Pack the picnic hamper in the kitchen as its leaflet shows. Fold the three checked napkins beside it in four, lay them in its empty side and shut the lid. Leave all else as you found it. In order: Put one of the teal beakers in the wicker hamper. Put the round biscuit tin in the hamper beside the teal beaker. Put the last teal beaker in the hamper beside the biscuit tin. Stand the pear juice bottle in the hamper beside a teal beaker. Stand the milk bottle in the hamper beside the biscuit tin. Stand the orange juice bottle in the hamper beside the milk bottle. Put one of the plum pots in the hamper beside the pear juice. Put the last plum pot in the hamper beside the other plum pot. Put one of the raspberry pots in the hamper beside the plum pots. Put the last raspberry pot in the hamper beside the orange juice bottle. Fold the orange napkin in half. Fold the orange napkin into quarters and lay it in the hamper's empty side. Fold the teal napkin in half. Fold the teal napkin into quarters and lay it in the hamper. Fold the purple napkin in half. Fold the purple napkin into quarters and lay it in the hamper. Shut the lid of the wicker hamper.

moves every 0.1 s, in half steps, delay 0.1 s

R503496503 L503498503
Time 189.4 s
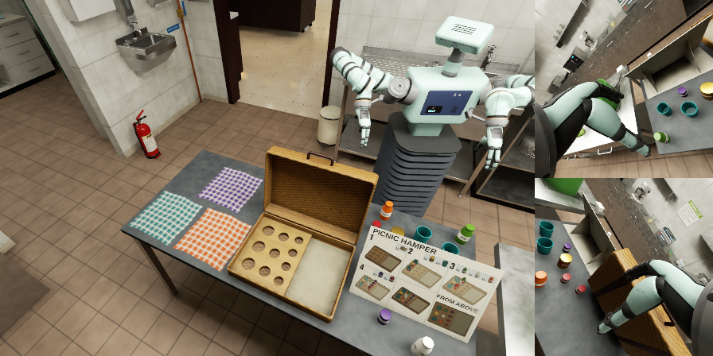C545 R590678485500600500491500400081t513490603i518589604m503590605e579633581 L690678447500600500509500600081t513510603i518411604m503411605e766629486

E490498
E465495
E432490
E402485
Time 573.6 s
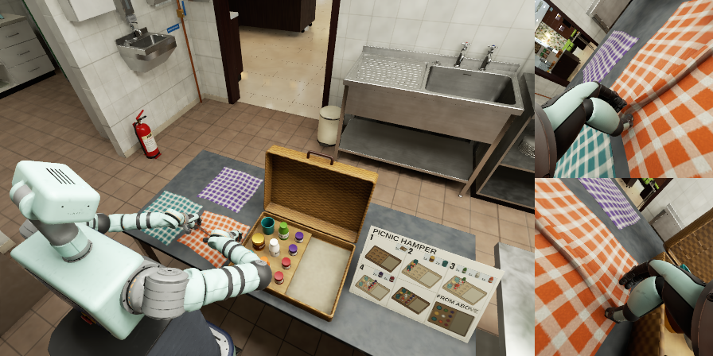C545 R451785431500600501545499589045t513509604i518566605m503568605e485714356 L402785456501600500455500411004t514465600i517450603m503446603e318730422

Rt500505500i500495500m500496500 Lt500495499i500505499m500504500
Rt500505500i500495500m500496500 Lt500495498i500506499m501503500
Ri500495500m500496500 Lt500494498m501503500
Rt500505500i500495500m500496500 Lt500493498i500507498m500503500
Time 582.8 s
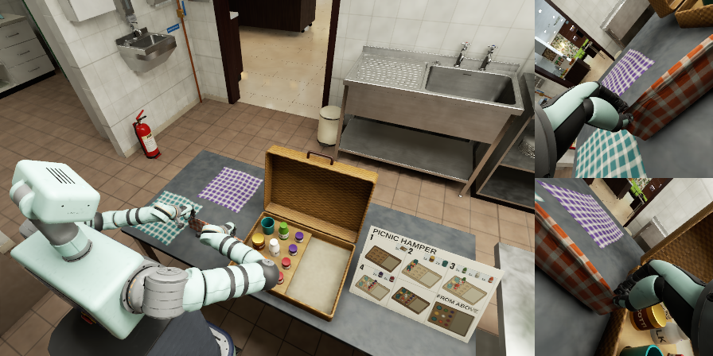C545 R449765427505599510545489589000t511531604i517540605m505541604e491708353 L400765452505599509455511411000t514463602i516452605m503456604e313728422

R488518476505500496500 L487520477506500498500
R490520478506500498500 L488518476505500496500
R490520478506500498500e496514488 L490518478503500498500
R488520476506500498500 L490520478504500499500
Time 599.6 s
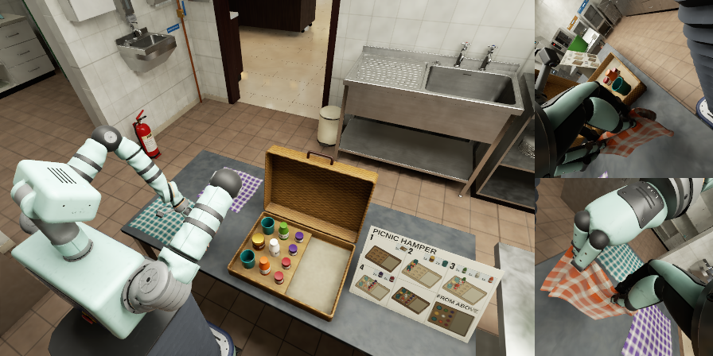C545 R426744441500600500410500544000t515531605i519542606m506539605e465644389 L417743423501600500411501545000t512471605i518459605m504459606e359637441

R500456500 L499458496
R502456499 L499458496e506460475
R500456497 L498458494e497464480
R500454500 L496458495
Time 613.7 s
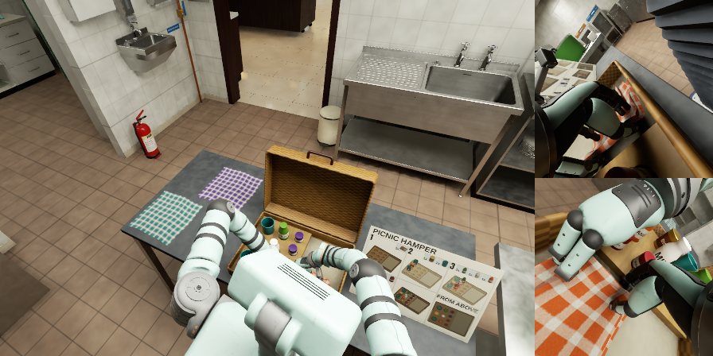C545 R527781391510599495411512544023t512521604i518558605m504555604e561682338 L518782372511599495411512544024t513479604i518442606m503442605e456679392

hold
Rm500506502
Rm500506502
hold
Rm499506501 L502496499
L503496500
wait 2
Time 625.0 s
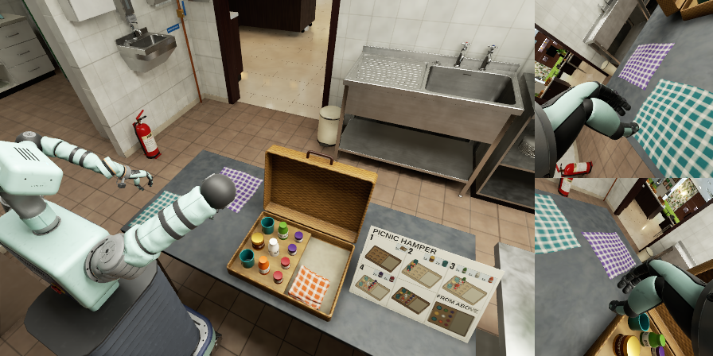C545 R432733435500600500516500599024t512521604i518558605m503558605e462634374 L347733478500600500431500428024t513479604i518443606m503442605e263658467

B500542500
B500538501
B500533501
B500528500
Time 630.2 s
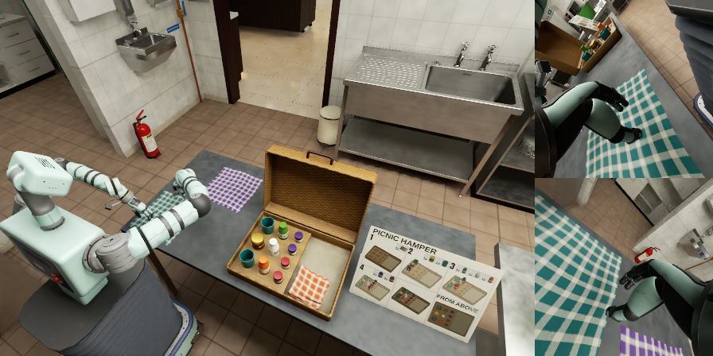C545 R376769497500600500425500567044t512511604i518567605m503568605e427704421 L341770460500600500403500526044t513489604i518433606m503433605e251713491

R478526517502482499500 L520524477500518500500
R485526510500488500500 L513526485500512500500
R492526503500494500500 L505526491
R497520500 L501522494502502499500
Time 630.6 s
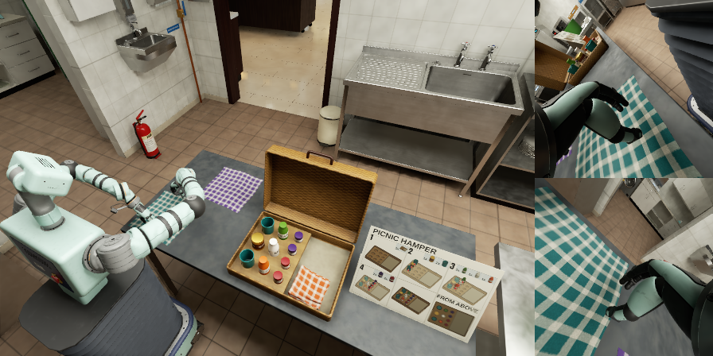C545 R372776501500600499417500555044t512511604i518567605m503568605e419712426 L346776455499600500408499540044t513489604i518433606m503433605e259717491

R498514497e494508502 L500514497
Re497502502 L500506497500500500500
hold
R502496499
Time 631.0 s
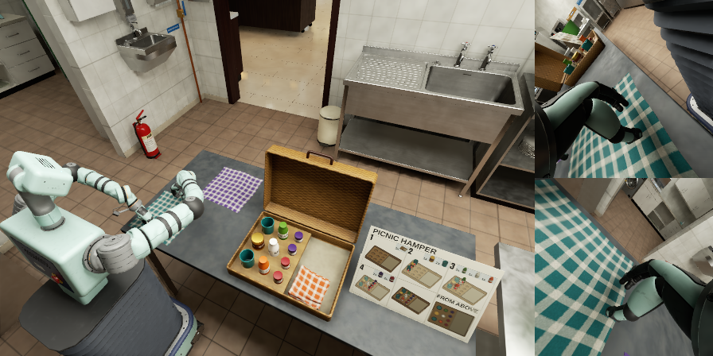C545 R371780502500600500416500554044t512511604i518567605m503568605e418714426 L346780455500600500409500540044t513489604i518433606m503433605e259720491

hold
hold
hold
R498498497 L499496498
L497496500
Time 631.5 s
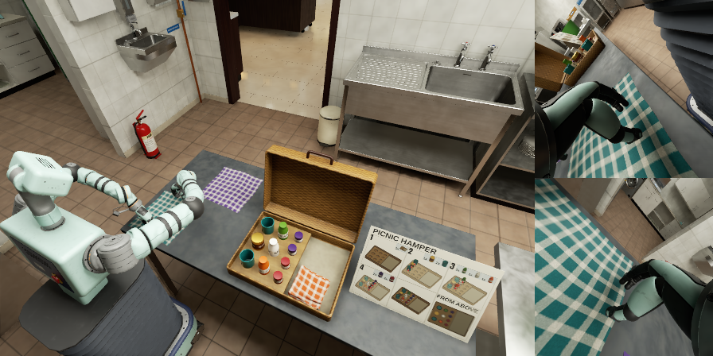C545 R371779502500600500416500554044t512511604i518567605m503568605e418714426 L346780455499600500409500540044t513489604i518433606m503433605e259720490

R499496498
R499496498
hold
hold
R500500497 L500502497
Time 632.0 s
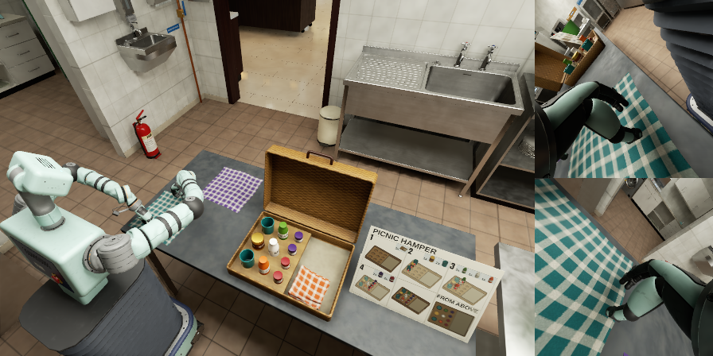C545 R371779502500600500416500554044t512511604i518567605m503568605e418714427 L346779455500600500409500540044t513489604i518433606m503433605e259720490

R499504496 L500506497
R499508496 L500508497
R502510496 L502510496
R502510496 L502512496
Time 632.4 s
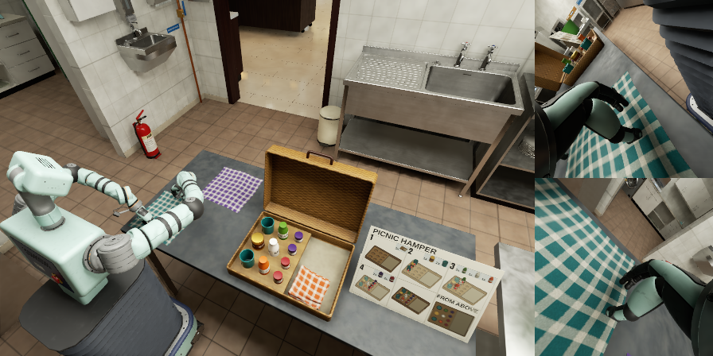C545 R371781502500600500416500554044t512511604i518567605m503568605e418715426 L346781455499600500409500540044t513489604i518433606m503433605e259721490

R500510497502500499500 L500512497
R500510497 L500510497
R500508497 L500508497
R500504497 L499504498
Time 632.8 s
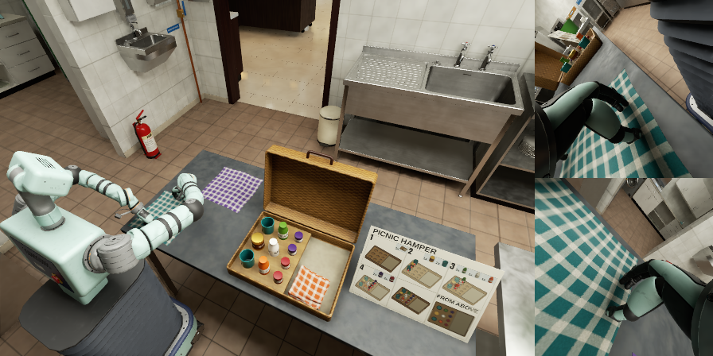C545 R371784501500600500416500554044t512511604i518567605m503568605e417717426 L346784455499600500409500540044t513489604i518433606m503433605e259723489

R500502497 L499502498
hold
L499502498500500500500
Rt501500500
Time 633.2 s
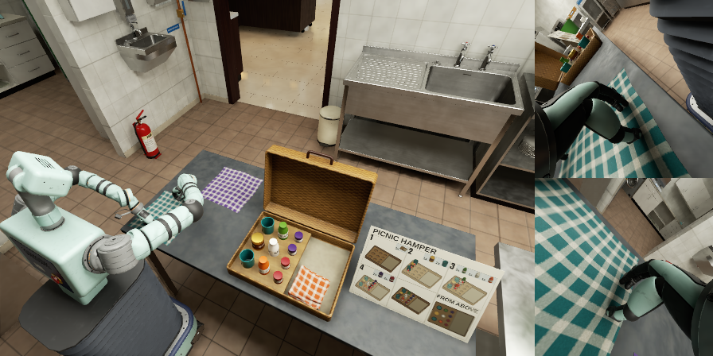C545 R371785501500600501416500554044t512511604i518568605m503568605e417718426 L346785455500600500409500540044t513489604i518433605m503433605e259724489

R500500497500500500500m500500501 L499500498500500500500
Rt501503500i500497500m500498500 Lt500496500i500503500m500503500
Rt500505500i500495500m500495500 L500502497t500494500i500505500m500505500
R500502497
Rt500505500i500495500m500495500 Lt500495500i500505500m500505500
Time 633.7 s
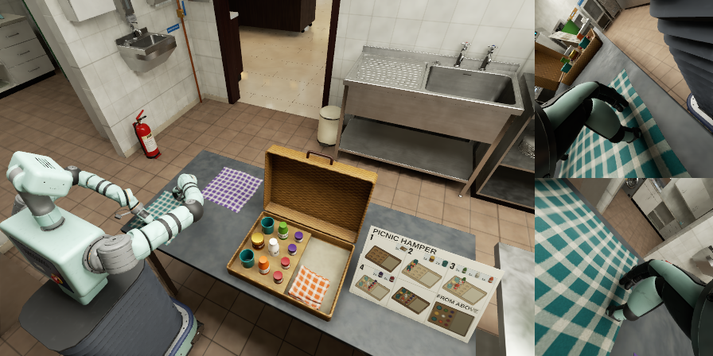C545 R371785502500600501416500554041t513512604i518566605m503566605e417718426 L346785455501600500409501540040t513487604i518434605m503434605e259724489

Ri500496500m500496500 Lt500496500i500505500m500505500
Rt500504500i500496500m500496500 Lt500496500i500505500m500505500
Rt500504500i500496500m500496500 Li500505500m500505500
Rt500504500i500496500m500496500 Lt500496500i500505500m500505500
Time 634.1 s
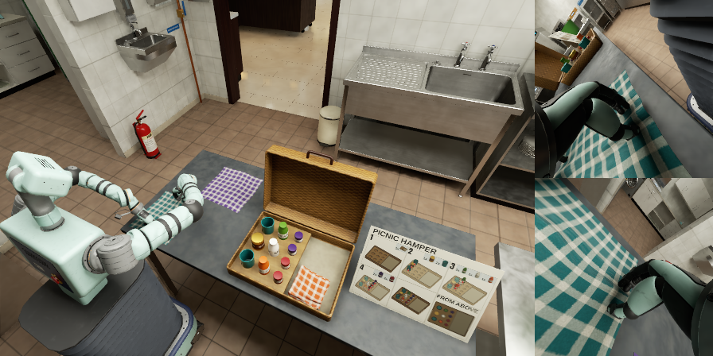C545 R371785501500600501416500554032t513516604i518561605m503561605e417718426 L346785455500600500409500540030t512483604i518439605m503440605e259724489

Rt500504500i500496500m500496500 Lt500496500i500505500m500505500
Rt500504500i500496500m500496500 Lt500496500i500505500m500505500
Rt500504500i500496500m500496500 Lt500496500i500505500m500505500
Rt500504500i500496500m500496500 Lt500496500i500505500m500505500
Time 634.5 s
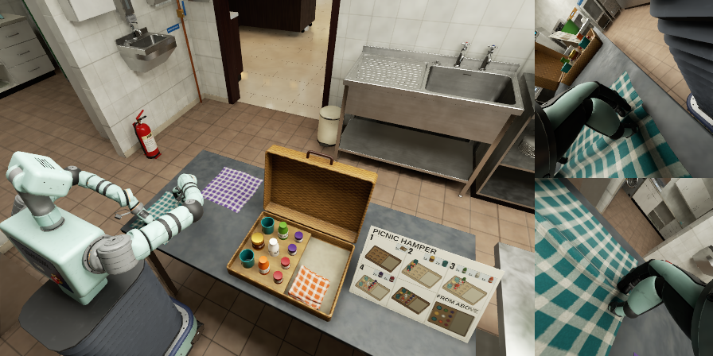C545 R371785501500600501416500554025t513519604i518556605m503556605e417718426 L346785455500600500409500540021t512479604i518445605m503446605e259724489

Rt500504500i500496500m500496500 Lt500496500i500505500m500505500
Rt500505500i500496500m500496500 Lt500495500i500505500m500505500
Rt500505500i500496500m500496500 Lt500495500i500505500m500505500
Rt500505500i500496500m500495500 Lt500495500i500505500m500505500
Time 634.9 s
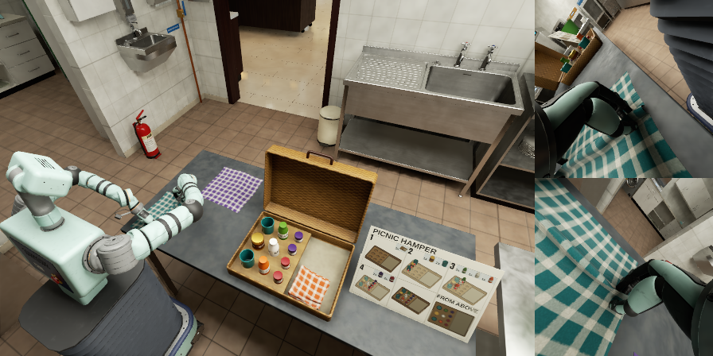C545 R371785501500600501416500554017t513522604i518552605m503551605e417718426 L346785455500600500409500540012t512475604i518451605m503451605e259724489

Rt499505500i500496500m500495500 Lt500495500i500505500m500505500
Rt499505500i500496500m500495500 Lt500495500i500505500m500505500
Rt499505500i500496500m500495500 Lt500495500i500505499m500505500
Rt499506500i500495500m500495500 Lt500495500i500505499m500505500
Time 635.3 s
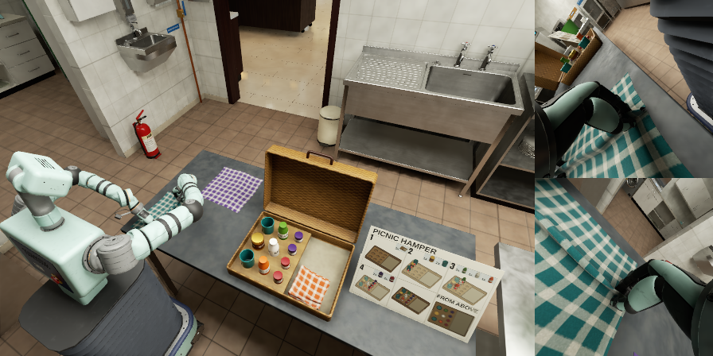C545 R371785501500600501416500554007t513527605i518547605m503546605e417718426 L346785455500600500409500540001t512470605i518457606m503457605e259724489

Rt499506500i500495500m500495500 Lt500494500
Rt499506500i500495500m500495500 Lt501491497i499506498m501503498
Rt500507500i500495499 Lt502481493i498511495m501506497
Rt500507498m500498499 Lt503475489i498515492m502509495
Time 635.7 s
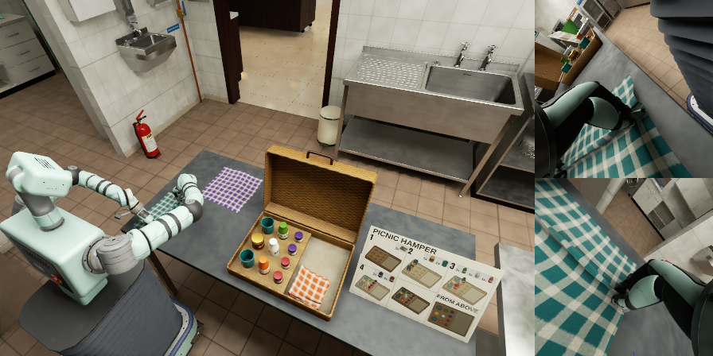C545 R371785501500600501416500554000t513531605i518543606m503541606e417718426 L346785455500600500409500540000t512469606i518459605m503460606e259724489

Rt501516494i499490496m501494497
Rt502525490i498485493m501491495 Li501516493
Rt502526489i497485493
Rm500492496
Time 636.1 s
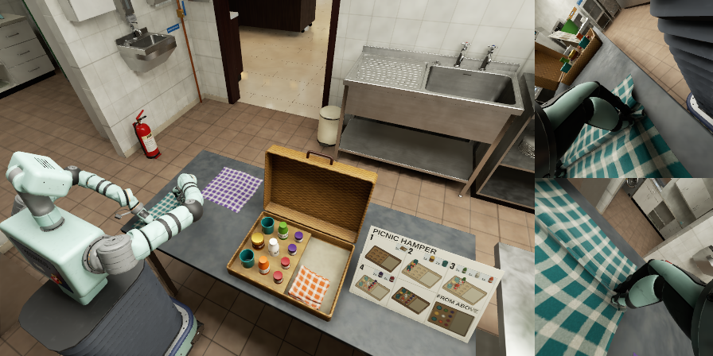C545 R371785501500600501416500555000t514531606i518541605m504539605e417718426 L346785455500600500409500540000t512468605i517459605m502462605e259724489

hold
Ri497485493
hold
hold
hold
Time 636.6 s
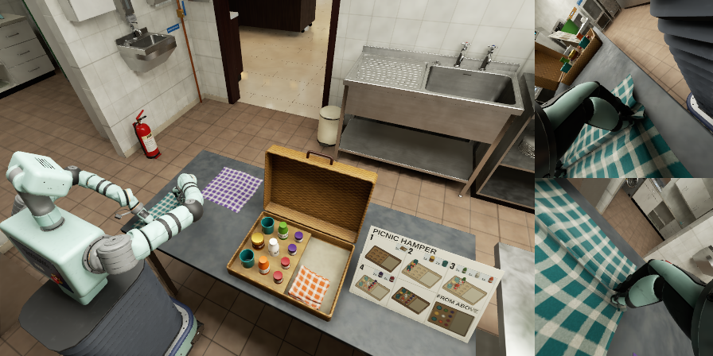C545 R371785502500600501416500554000t514531606i519541605m506539606e417718426 L346785455500600500409500540000t512468605i518460605m502462605e259724489

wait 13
R500496497 L499496498
R500486497 L499486498
R500474497 L498474497
R500466497 L498466497
R498462497498500501500 L498462497
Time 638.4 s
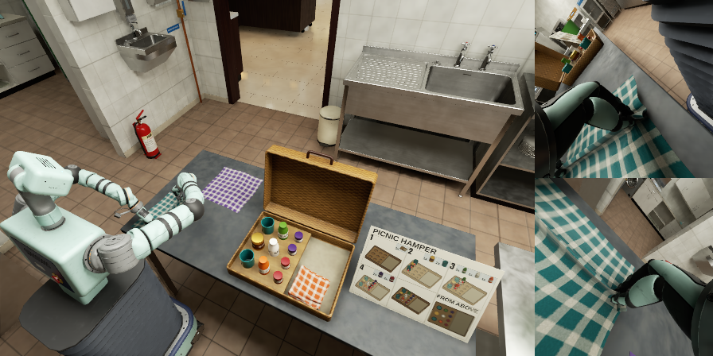C545 R371783502500600500416500554000t514531606i518541605m506539606e418716426 L346783455500600500409500540000t512468605i518460605m502462605e259722490

R496462498e499476506 L498464497
R496464501 L494464499
R496464501 L493464501
R493466501 L493466501
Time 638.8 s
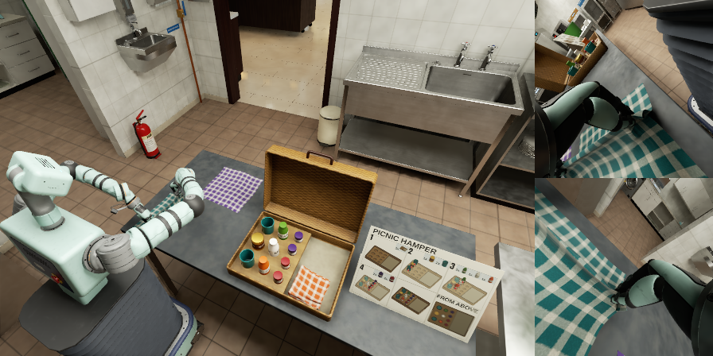C545 R371774502500600500416500555000t514531606i518541605m506539606e419710426 L345774455500600500409500540000t512468605i518460605m502462605e258716491

R491464502 L493466501
R492464503 L493464501
R491466502 L491464502
R490466503 L490468503
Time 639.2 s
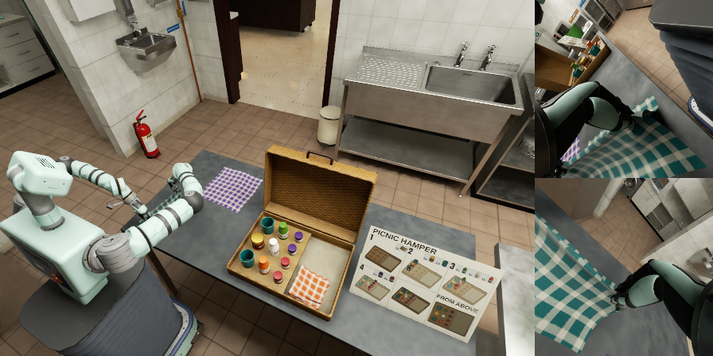C545 R369767503500600500416500555000t514531606i518541605m506539606e419706427 L344767456500600500409500540000t512468605i518460605m502462605e256711492

R488466504 L487468503
R487468505 L485468504
R485470507 L484470505
R484470505 L482470504
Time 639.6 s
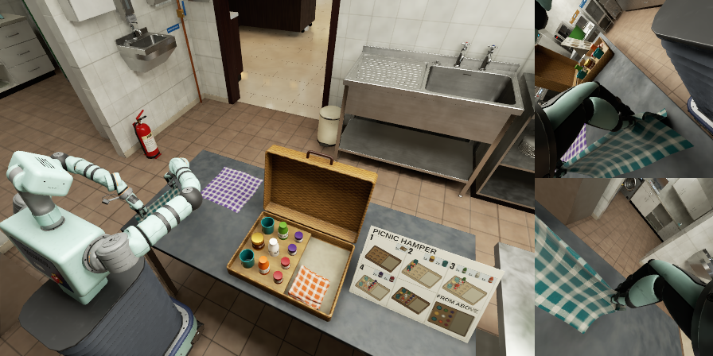C545 R366760504500600500416500554000t514531606i518541605m506539606e418702429 L341760457500600500408500540000t512468605i518460605m502462605e253705492

R482470506 L482472506
R485474507 L484474505
R488478504 L487478503
R491482502 L491484502
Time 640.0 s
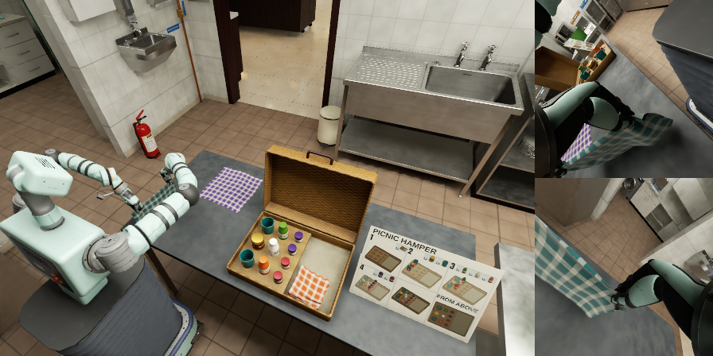C545 R363755506500600500416500554000t514531606i518541605m506539606e415699431 L337754459500600500409500540000t512468605i518460605m502462605e248699492

R496488501 L494490499
L498494497
R499496498 L500496497
hold
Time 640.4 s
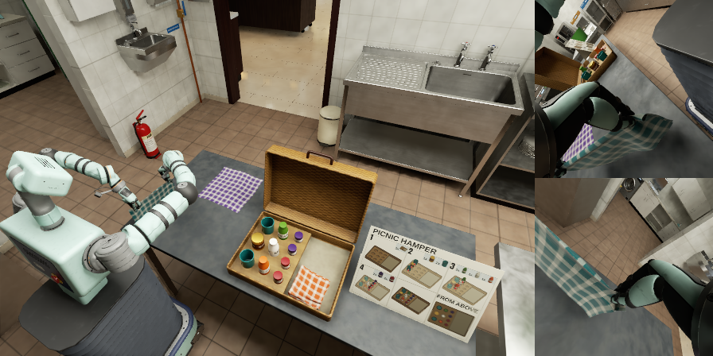C545 R361752507500600500416500554000t514531606i518541605m506539606e414698431 L336752460500600500409500540000t512468605i518460605m502462605e246698491

hold
hold
hold
hold
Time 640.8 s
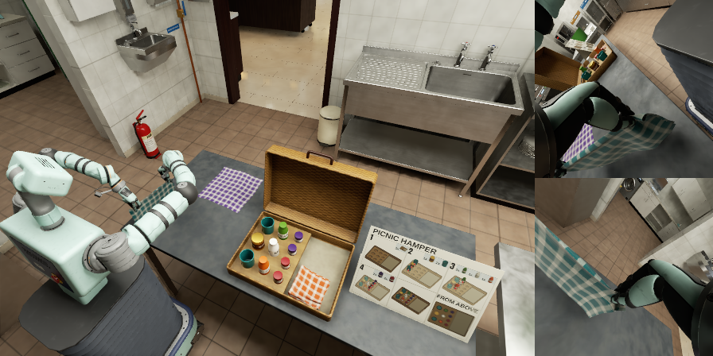C545 R361752507500600500416500554000t514531606i518541605m506539606e414698431 L336752460500600500409500540000t512468605i518460605m502462605e246698491

hold
hold
hold
hold
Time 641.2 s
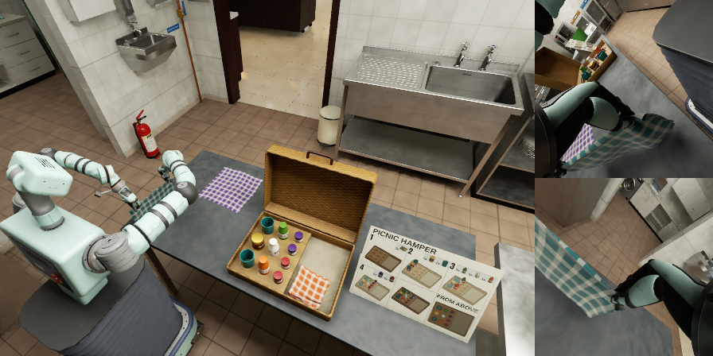C545 R361752507500600500416500554000t514531606i518541605m506539606e414698431 L336752460500600500409500540000t512468605i518460605m502462605e246698491

R509498493 L507498492
R519496488e512496493 L516496488
R527496486e517494489 L526496485
R533496484 L534496481
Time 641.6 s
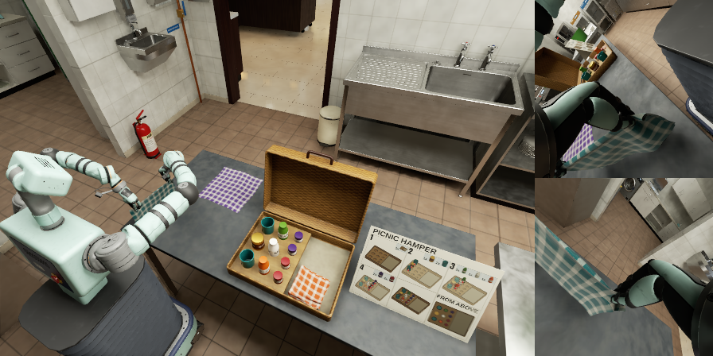C545 R363752506500600500416500554000t514531606i518541605m506539606e416698430 L337752459500600500409500541000t512468605i518460605m502462605e248698492

R535496480 L534496478
R535494480 L534496478
R535496480 L534496478
R535496480 L534496478
